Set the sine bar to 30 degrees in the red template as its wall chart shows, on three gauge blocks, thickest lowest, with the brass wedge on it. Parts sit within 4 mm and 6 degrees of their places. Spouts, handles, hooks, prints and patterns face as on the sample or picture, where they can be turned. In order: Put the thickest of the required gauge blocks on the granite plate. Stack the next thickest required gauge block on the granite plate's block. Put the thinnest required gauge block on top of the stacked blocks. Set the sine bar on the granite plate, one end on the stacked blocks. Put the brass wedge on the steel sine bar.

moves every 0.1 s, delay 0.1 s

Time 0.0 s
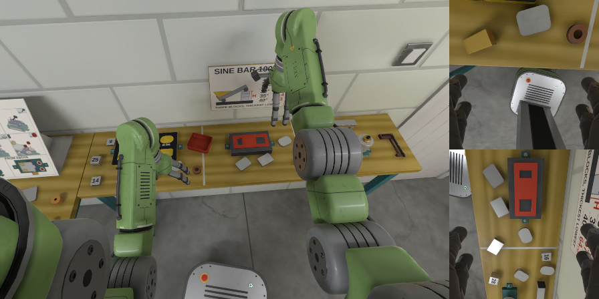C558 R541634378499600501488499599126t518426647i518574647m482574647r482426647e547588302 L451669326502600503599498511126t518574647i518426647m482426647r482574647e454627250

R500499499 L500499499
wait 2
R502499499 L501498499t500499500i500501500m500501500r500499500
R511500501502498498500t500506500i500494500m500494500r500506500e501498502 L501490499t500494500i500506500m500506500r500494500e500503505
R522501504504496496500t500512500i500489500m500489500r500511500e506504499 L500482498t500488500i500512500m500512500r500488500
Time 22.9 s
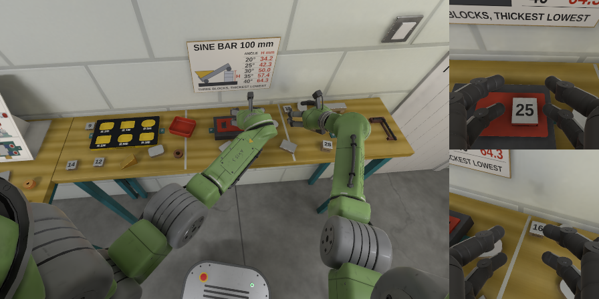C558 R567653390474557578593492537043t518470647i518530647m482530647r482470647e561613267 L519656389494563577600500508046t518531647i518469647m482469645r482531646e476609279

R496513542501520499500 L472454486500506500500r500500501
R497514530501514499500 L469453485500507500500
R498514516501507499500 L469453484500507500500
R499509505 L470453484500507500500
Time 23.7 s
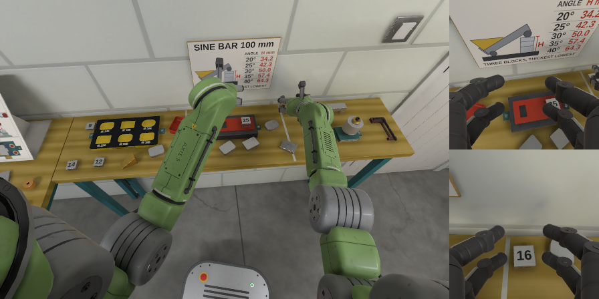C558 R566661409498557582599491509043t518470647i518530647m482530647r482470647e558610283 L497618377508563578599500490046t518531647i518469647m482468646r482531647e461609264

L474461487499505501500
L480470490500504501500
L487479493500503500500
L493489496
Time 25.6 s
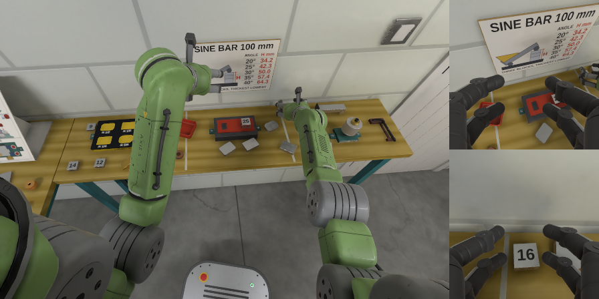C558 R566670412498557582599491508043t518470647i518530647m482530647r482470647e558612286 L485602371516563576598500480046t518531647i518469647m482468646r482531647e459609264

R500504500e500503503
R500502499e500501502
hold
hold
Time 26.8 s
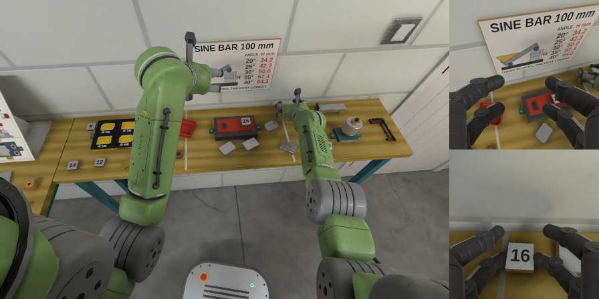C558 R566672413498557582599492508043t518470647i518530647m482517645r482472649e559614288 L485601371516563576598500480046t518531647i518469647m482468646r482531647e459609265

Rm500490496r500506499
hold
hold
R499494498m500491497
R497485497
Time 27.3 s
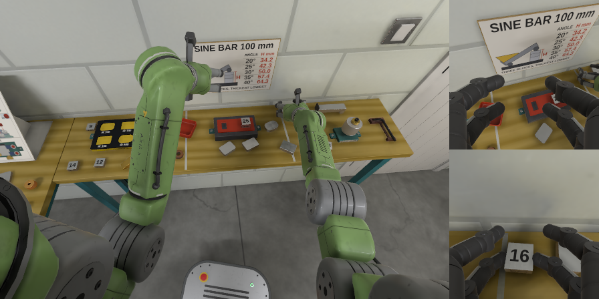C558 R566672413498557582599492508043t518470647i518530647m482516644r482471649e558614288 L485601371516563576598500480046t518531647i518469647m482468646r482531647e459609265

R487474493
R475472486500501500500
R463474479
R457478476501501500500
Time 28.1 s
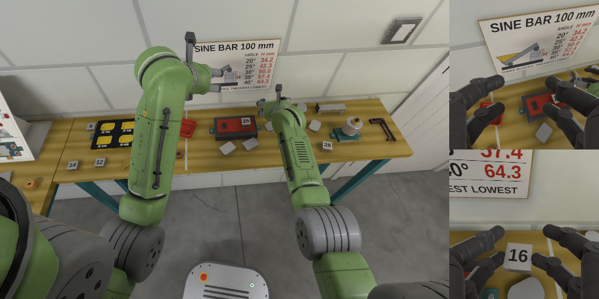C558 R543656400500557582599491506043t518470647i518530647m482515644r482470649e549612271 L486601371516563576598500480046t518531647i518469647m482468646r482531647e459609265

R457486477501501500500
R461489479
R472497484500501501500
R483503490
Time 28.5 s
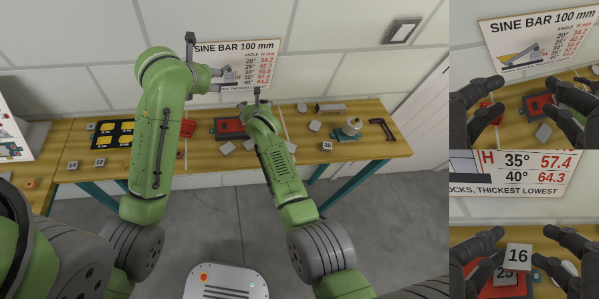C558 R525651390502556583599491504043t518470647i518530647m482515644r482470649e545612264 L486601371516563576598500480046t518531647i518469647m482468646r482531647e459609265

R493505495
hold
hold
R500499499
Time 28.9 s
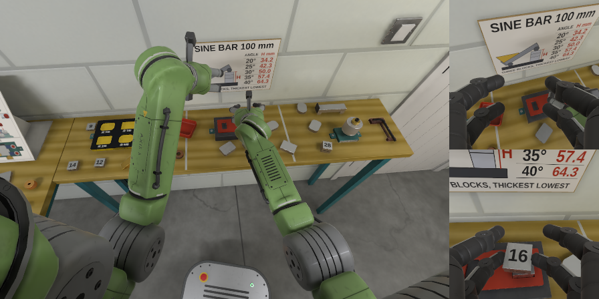C558 R521652388502557582600492503043t518470647i518530647m482515644r482470649e544613262 L486601371516563576598500480046t518531647i518469647m482468646r482531647e459609265

R500499499500499500500
R502502499501496502500
R505505500501492504500
R507507500501489505500
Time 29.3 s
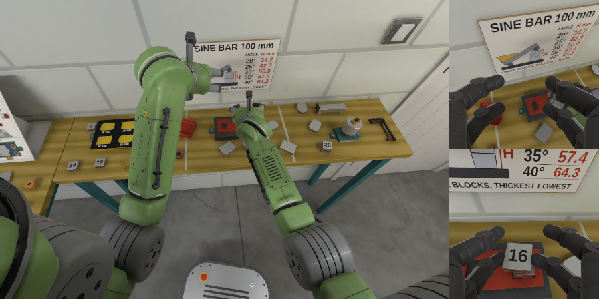C558 R521652388500556583600493506043t518470647i518530647m482515644r482470649e544613262 L486601371516563576598500480046t518531647i518469647m482468646r482531647e459609265

R507507501502488505500
R506509500502492504500
R503509500502496503500
R501508499501498501500
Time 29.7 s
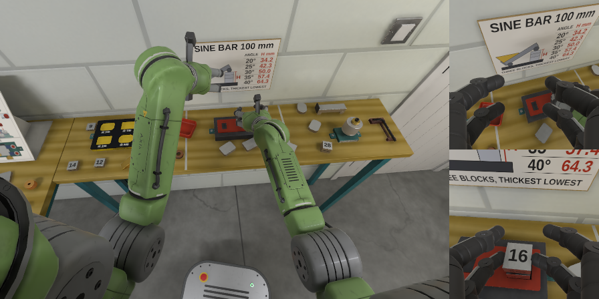C558 R523656388484554582598499520043t518470647i518530647m482515644r482470649e547614261 L485601371516563576598500480046t518531647i518469647m482468646r482531647e459609265

R500506499
hold
R500500499
hold
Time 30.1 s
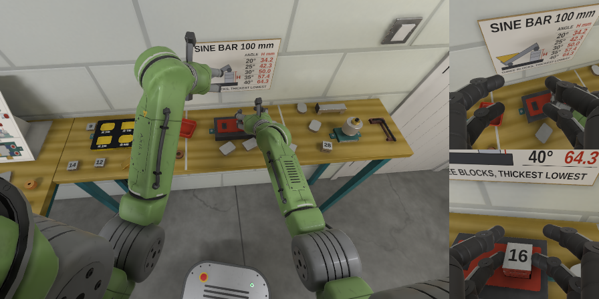C558 R523659389482553583598500522043t518470647i518530647m482515644r482470649e548615261 L486601371516563576598500480046t518531647i518469647m482468646r482531647e459609265

hold
Rt500498501i500502501m500496499r500505499
Rt500487503i500513503m500511505r500493502
Rt500475504i500528503m500530507r500475502
R500500499t500465500i500536499m500551503r500463498
Rt500469497i500531497m500548498r500465496
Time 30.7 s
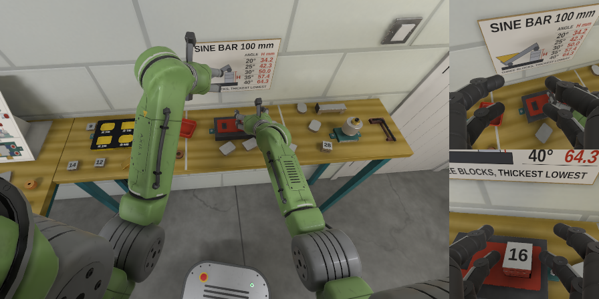C558 R523659389482553583598500522082t518451651i518549650m482534650r482454652e548615261 L486601371516563576598500480046t518531647i518469647m482468646r482531647e459609265

Rt500482496r500478495
Rt500492497i500508498
hold
hold
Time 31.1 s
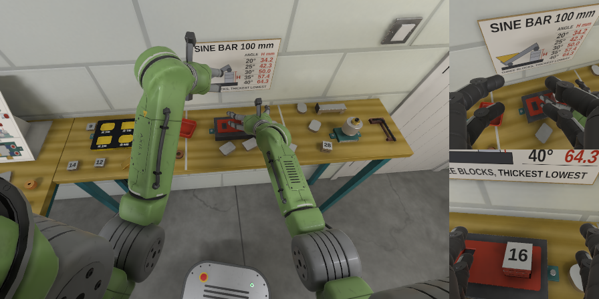C558 R523659389482553583598500522126t518426647i518573647m482573647r482426647e548615261 L486601371516563576598500480046t518531647i518469647m482468646r482531647e459609265

hold
R500491498t500507501i500497500m500497500r500504500 Lt500496500i500504500m500503501r500496500
R500482496t500514501i500491500m500491500r500509500 Lm500504501
R502476487i500489500m500489500r500512500 Lt500498499m500502500r500497499
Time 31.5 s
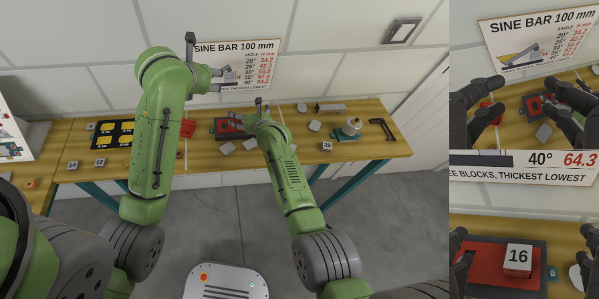C558 R523657388482553583598500522126t518430647i518571647m482571647r482429647e548615261 L486601371516563576598500480042t518529647i518471647m482470647r482530647e459609265

R504476478t500509499i500489499m500490499r500511499e504499479 Lt500493498i500510497m500510497r500489497e500499501
R504481476t500505499i500490499m500490499r500511499e504505478 Lt500499500i500501500m500502500r500499500e500498500
R503489480t500504500i500489500m500490500r500512500e503507482 L500499498
R502496488t500504500i500488500m500488500r500513500e502504490 Li500496501
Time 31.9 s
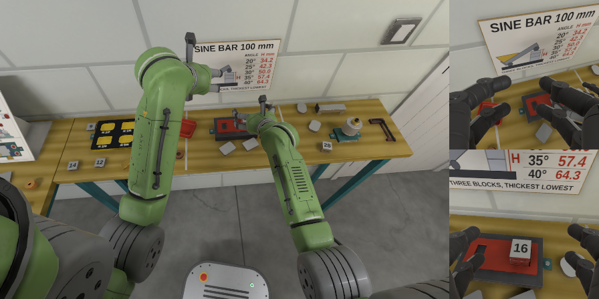C558 R524649381482553583598500522098t518442646i518557646m482557647r482444646e549615254 L485601371516563576598500480033t518525646i518476646m482475646r482524646e459609265

Rt500506500i500487498m500488499r500513497e500502497
Rt500508500i500488494m500489495r500512492
Rt500508500i500494497m500490492r500506496
Rt500508498i500495494r500504495
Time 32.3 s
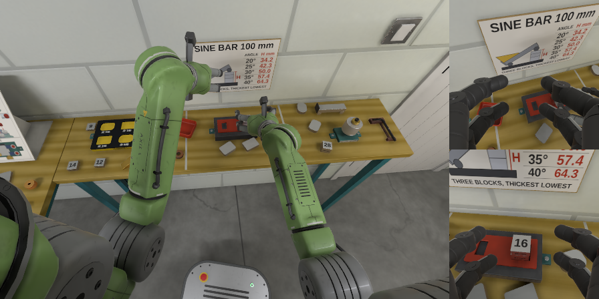C558 R525648379482553583598500522075t518450647i518541643m482542644r482460641e550616251 L485601371516563576598500480037t518526647i518473646m482474647r482527647e459609265

Rt500509495
Rt500507495i500499500m500499500r500501500
Rt500499501i500500499m500500499r500500499 B500500501
Rt500502496 B501501506
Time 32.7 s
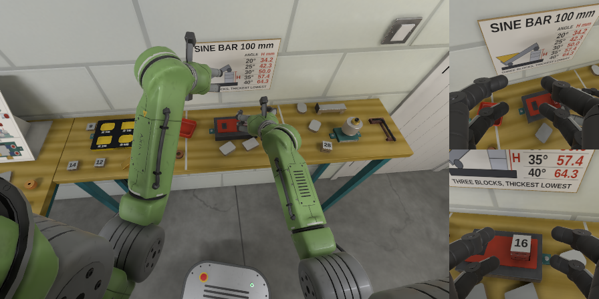C558 R525648379482553583598500522062t518460642i518538640m482538639r482462639e550616251 L485601371516563576598500480037t518526647i518473646m482474647r482527647e459609265

Rt500506499i500492498m500493499r500508498 B503503516
Rt500501498i500500499m500501500r500499500 B506505527
Rt500500499m500501500r500498500 B508507538
Rt500499497m500503500 B509509547
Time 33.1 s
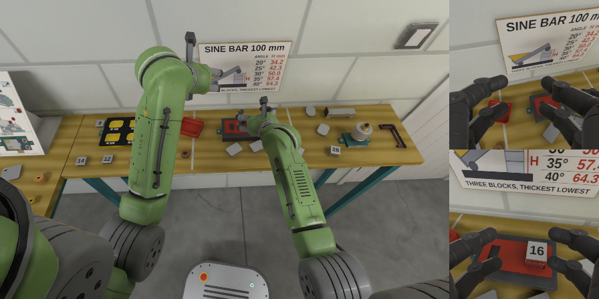C558 R524648379482553583598500522057t518462641i518535638m482535638r482465638e550616251 L485601371515563576598500480037t518526647i518473646m482474647r482527647e459609266

B511512555
B513513563
B514514569
B514515574
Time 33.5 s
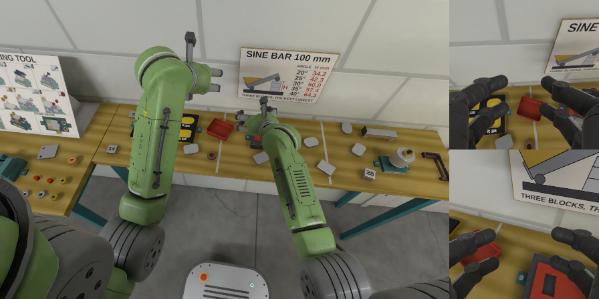C558 R525648379482553583598500522059t518462638i518537638m482537638r482462638e551616249 L485601371516563576598500480037t518526647i518473646m482474647r482527647e460609265

B515516578
B515517581
B516517582
B516517582
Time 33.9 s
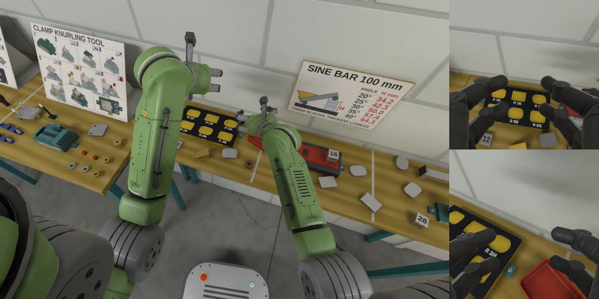C558 R525648379482553583598500522059t518462638i518537638m482537638r482462638e551616248 L485601371516563576598500480037t518526647i518473646m482474647r482527647e460609265

B515516580
B515516577
B514515573
B513514567
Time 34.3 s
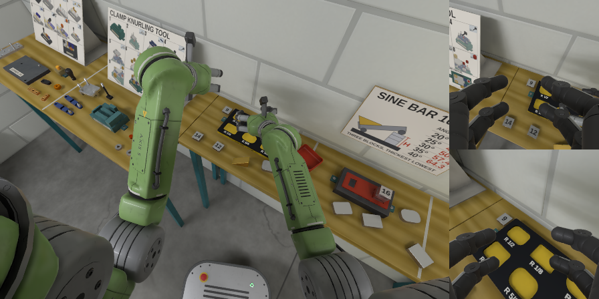C558 R525648379482553583598500521059t518462638i518537638m482537638r482462638e551616248 L485601371516563576598500480037t518526647i518473646m482474647r482527647e460609265

B512512560
B511511553
B509509544
B506507534
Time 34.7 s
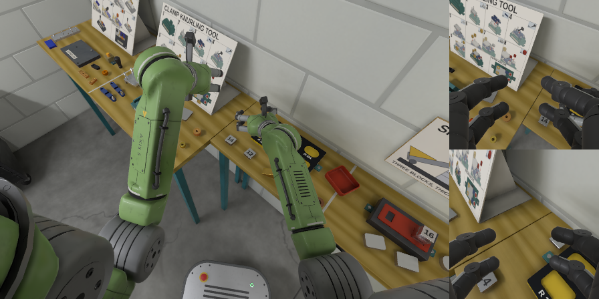C558 R525648379482554583598500521059t518462638i518537638m482537638r482462638e551616249 L486601371516563576598500480037t518526647i518473646m482474647r482527647e460609265

B504504523
B503503513
hold
hold
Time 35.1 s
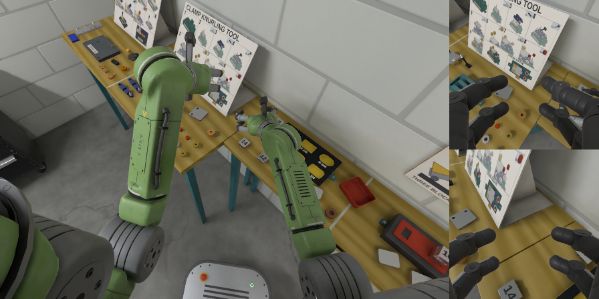C558 R525648379482553583598500521059t518462638i518537638m482537638r482462638e550616250 L486601371516563576598500480037t518526647i518473646m482474647r482527647e459609265

hold
hold
hold
hold
R508502504499498500500t500504496i500495493m500495493r500505493
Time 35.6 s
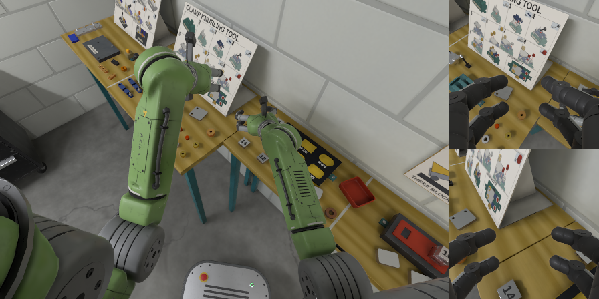C558 R525648379482553583598500522059t518462638i518537638m482537638r482462638e549616251 L485601371516563576598500480037t518526647i518473646m482474647r482527647e459609265

R519506509499495499500t500506492
R531511515498491499500t500505494i500496494m500496494r500505494
R539514519497489499500t500502497i500498498m500498498r500503498
R544514522497487499500
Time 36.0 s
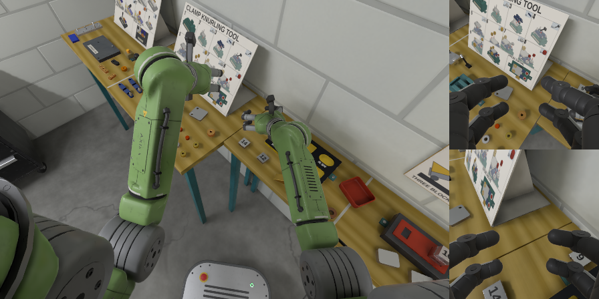C558 R532651383477555580596499529048t518468631i518532631m482532631r482468631e551616256 L486601371516563576598500480037t518526647i518473646m482474647r482527647e459609265

R546516523497487499500t500501500r500501500
R543517523498488499500t500499503i500498499m500498499r500502499
R535519520498489499500t500502501i500494498m500494498r500506498
R521518514498493499500t500499500i500499500m500499500r500501500
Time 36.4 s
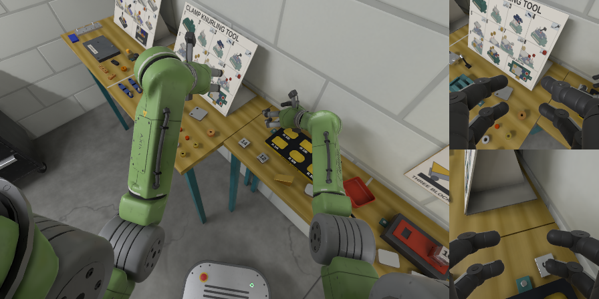C558 R550658392463559572589500546047t518468632i518531631m482531631r482470631e559616271 L485601371516563576598500480037t518526647i518473646m482474647r482527647e459609265

R509515508t500501498i500501501m500501501r500498501
R501509502m500503501
Rt500501499
R499499499500500500500i500501500
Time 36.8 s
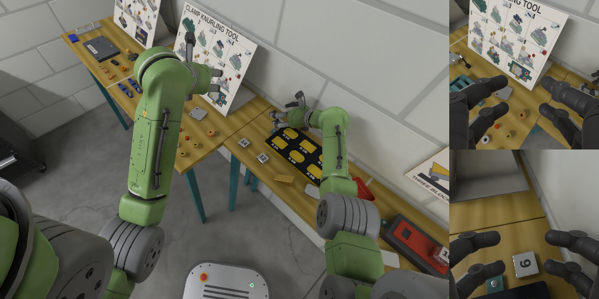C558 R555665397459560568586500551045t518469631i518529631m482530631r482470631e562615279 L485601371516563576598500480037t518526647i518473646m482474647r482527647e458609264

hold
hold
hold
hold
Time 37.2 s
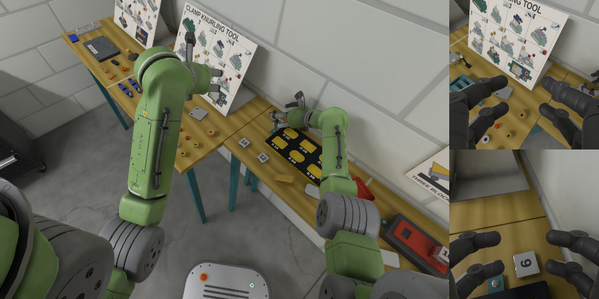C558 R555665397459560568586500551045t518469631i518530631m482531631r482470631e563615280 L485601371516563576598500480037t518526647i518473646m482474647r482527647e458609265

R499498499
R499498500
hold
hold
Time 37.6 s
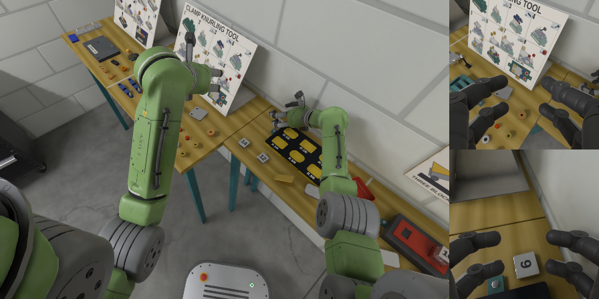C558 R555665397459560568586500551045t518469631i518530631m482531631r482470631e563615280 L485601371516563576598500480037t518526647i518473646m482474647r482527647e459609265

R499499499
hold
R499504500
R497512502
R495518503501499500500
R495520504
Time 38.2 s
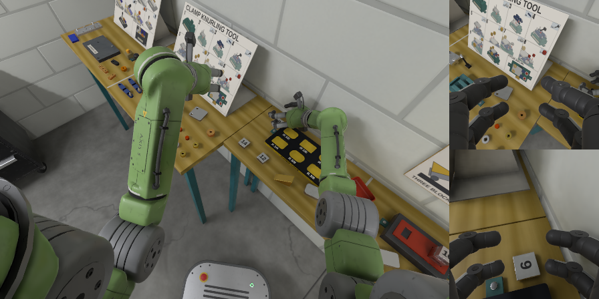C558 R554667398459560568586500551045t518469631i518530631m482531631r482470631e563615281 L485601371516563576598500480037t518526647i518473646m482474647r482527647e459609265

R496518503
R497514502
R498508501
R499502500
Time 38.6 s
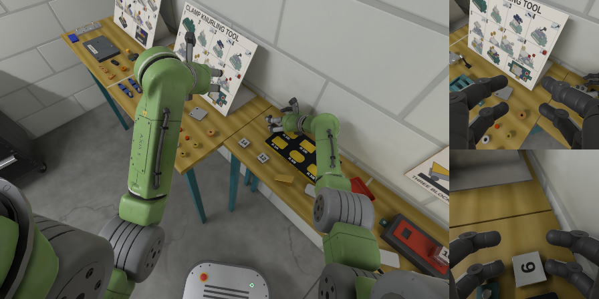C558 R553675399458560568585500552045t518469631i518530631m482531631r482470631e562617283 L485601371516563576598500480037t518526647i518473646m482474647r482527647e458609264

hold
hold
hold
Rt500507500i500494500m500494500r500505500
Rt500512500i500489500m500489500r500511500
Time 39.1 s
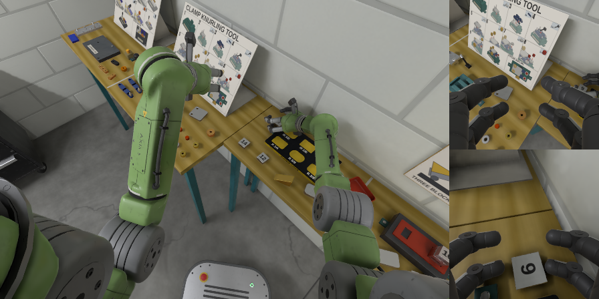C558 R553675400458560569585500552045t518469631i518530631m482531631r482470630e563617284 L485601371516563576598500480037t518526647i518473646m482474647r482527647e459609265

Rt500503499i500497499m500497499r500504499
Rt500505497i500491496m500490496r500510496
Rt500509495i500485492m500484492r500516492
Rt500513494i500481490m500480490r500520490
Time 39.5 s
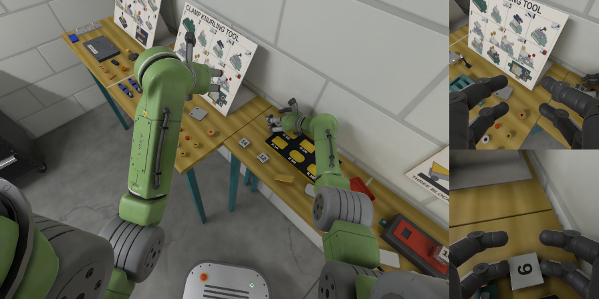C558 R553676400458560569585500552030t518477630i518523630m482524630r482476629e563617284 L485601371516563576598500480037t518526647i518473646m482474647r482527647e459609265

Rt500508496i500487493
Rt500502500i500496499m500483493r500519491
Rt500498502i500503503m500486494r500516492
Rt500496503i500507505m500489496r500513494
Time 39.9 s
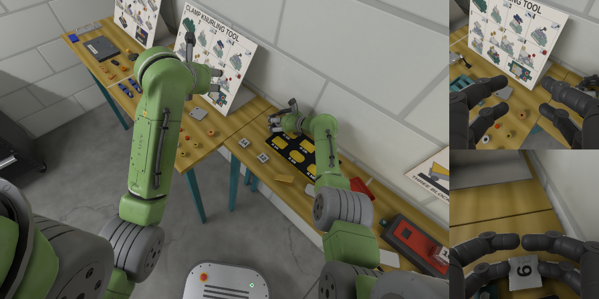C558 R553676400458560568585500552001t518489624i518505621m482522628r482477629e563617284 L485601371516563576598500480037t518526647i518473646m482474647r482527647e459609265

Rt500493505i500512508m500497503r500505501
Rm500496503
Rm500495502r500507501
R499501499m500494501
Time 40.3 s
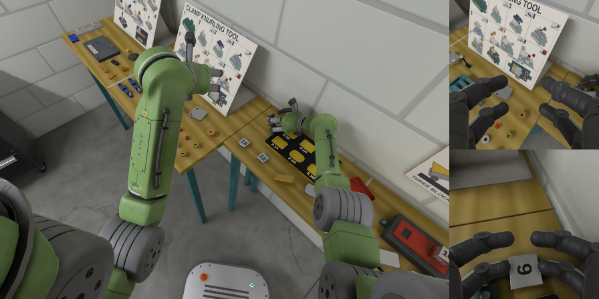C558 R553675400458560569585500552018t518482630i518516629m482523631r482477631e563617284 L485601371516563576598500480037t518526647i518473646m482474647r482527647e459609265

Rr500508499
R499501500m500493499r500509498
R499500500m500492498r500510498
R499499499r500510497
R499497499m500491497r500511496
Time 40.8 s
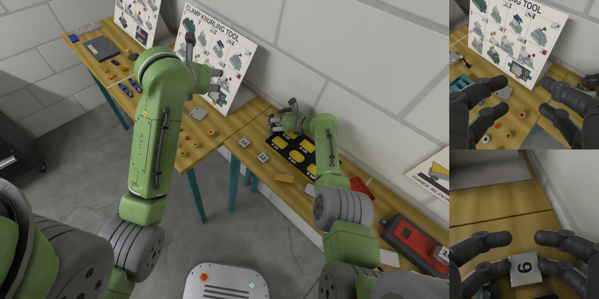C558 R553675400459560568585500552021t518481631i518518630m482523633r482478633e563617284 L485601371516563576598500480037t518526647i518473646m482474647r482527647e459609265

R499494499m500490496
R499490499m500489495r500512495
R498483495500499500500
R495474489m500488494r500513494
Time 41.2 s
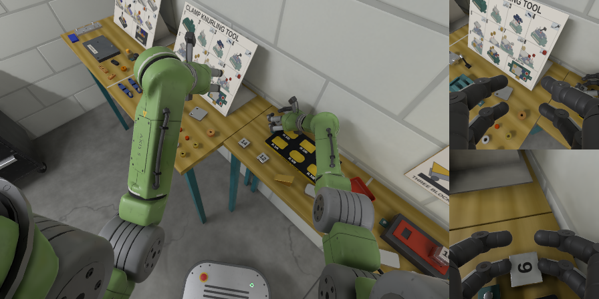C558 R552673399458560568585500552021t518481631i518518630m482523633r482478633e562617283 L485601371516563576598500480037t518526647i518473646m482474647r482527647e458609264

R489470479500497500500m500488494
R481470467500495500500m500487494r500514493
R477471460500495500500r500514492
R476471457500495500500m500487493r500515492
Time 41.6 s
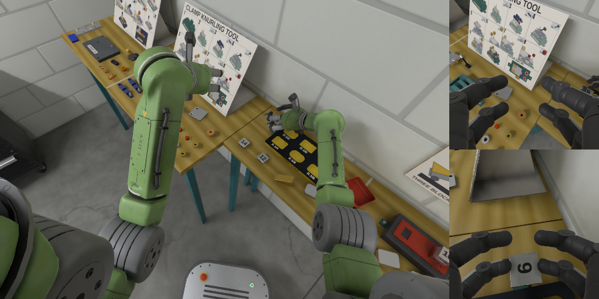C558 R547661389456560566583500556021t518481631i518518630m482522632r482478633e560616274 L485601371516563576598500480037t518526647i518473646m482474647r482527647e458609264

R477472459500494500500m500486493r500515491
R478474462500494501500
R482479469500495501500m500485493r500516491
R487485477500496501500e496503483
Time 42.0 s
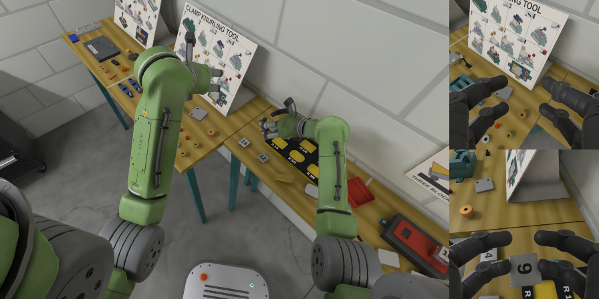C558 R538650373451560564579499561021t518481631i518518630m482522631r482478632e556615259 L485601371516563576598500480037t518526647i518473646m482474647r482527647e459609265

R492490486m500484492r500517490e498506492 Le500500500
R496495494r500518490
R498497499500499500500m500483492
Rr500519489
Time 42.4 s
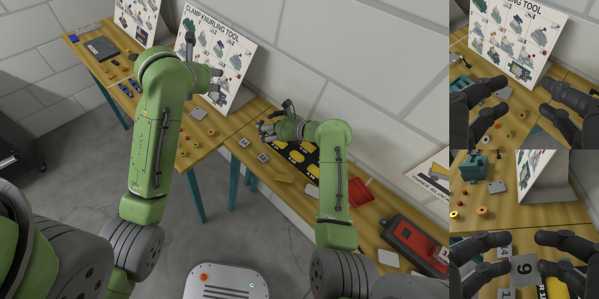C558 R535647368449560562578500563021t518481631i518518630m482522631r482478632e555616253 L485601371516563576598500480037t518526647i518473646m482474647r482527647e459609265

R500499499
Rm500482492r500520489
Rr500520488 B500499498
Rr500521488 B499497490
Rm500481492 B497494478
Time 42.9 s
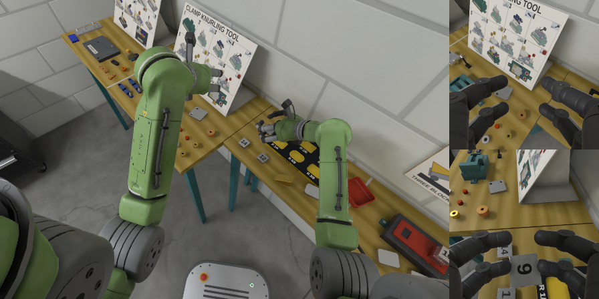C558 R535647368449560562577500564021t518481631i518518630m482522631r482478632e555616253 L485601371516563576598500480037t518526647i518473646m482474647r482527647e459609265

Rr500522487 B496490465
Rm500480492 B495486453
Rr500522486 B494483444
Rm500479491r500523486 B492481436
